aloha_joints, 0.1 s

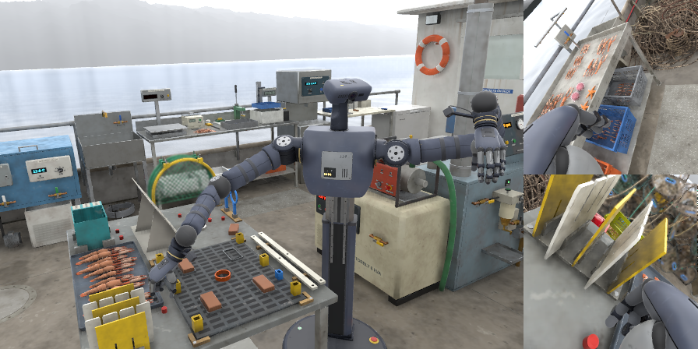R joints 59 47 -67 53 41 -56 61, 664 -520 60, -1 0 -100, 72 -70 0, 20, tips 15 20 124, 16 67 125, 7 44 74, -10 41 65, -21 39 59. L joints 16 98 23 108 97 -89 21, 418 445 478, 0 0 -100, -100 0 0, 96, tips 15 12 123, 21 -106 124, 4 -106 125, -13 -107 122, -28 -104 102. Torso joints 793. Base. Camera 1644 138 829, -92 -28 -29, -28 96 -3
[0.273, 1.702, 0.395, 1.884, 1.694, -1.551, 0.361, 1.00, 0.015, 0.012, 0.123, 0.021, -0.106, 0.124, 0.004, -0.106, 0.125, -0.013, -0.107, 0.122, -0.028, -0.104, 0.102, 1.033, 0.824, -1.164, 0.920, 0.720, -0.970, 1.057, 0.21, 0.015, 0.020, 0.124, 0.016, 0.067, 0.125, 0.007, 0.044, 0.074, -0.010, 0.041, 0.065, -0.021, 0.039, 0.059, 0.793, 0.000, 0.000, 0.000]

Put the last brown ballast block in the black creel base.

[0.274, 1.702, 0.395, 1.884, 1.694, -1.553, 0.361, 1.00, 0.015, 0.012, 0.123, 0.021, -0.106, 0.124, 0.004, -0.106, 0.125, -0.013, -0.107, 0.122, -0.028, -0.104, 0.102, 1.032, 0.823, -1.162, 0.911, 0.718, -0.959, 1.055, 0.21, 0.015, 0.022, 0.124, 0.015, 0.072, 0.125, 0.006, 0.044, 0.075, -0.010, 0.040, 0.066, -0.021, 0.039, 0.060, 0.793, 0.000, 0.000, 0.000]
